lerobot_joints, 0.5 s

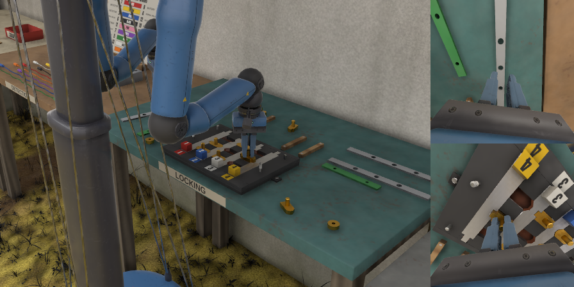R joints -5 -19 120 0 -102 -46, 315 -197 48, -1 0 -100, -77 64 0, 11. L joints 19 -5 116 0 -111 -41, 378 320 90, 0 0 -100, 37 93 0, 21. Torso joints 787. Base. Camera -714 -1145 769, 61 65 -44, 73 -69 0
{"right_j1.pos": -4.6, "right_j2.pos": -18.8, "right_j3.pos": 120.2, "right_j4.pos": -0.1, "right_j5.pos": -101.7, "right_j6.pos": -45.6, "right_grip.pos": 12, "left_j1.pos": 19.3, "left_j2.pos": -4.9, "left_j3.pos": 115.7, "left_j4.pos": 0.1, "left_j5.pos": -110.7, "left_j6.pos": -40.8, "left_grip.pos": 23, "t1.pos": 786.7, "forward.pos": 0.0, "left.pos": 0.0, "turn_left.pos": 0.0}

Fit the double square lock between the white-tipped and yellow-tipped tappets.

{"right_j1.pos": -4.6, "right_j2.pos": -18.9, "right_j3.pos": 119.5, "right_j4.pos": -0.1, "right_j5.pos": -100.8, "right_j6.pos": -45.5, "right_grip.pos": 0, "left_j1.pos": 19.3, "left_j2.pos": -4.9, "left_j3.pos": 115.7, "left_j4.pos": 0.1, "left_j5.pos": -110.7, "left_j6.pos": -40.9, "left_grip.pos": 23, "t1.pos": 786.7, "forward.pos": 0.1, "left.pos": -0.1, "turn_left.pos": 0.0}
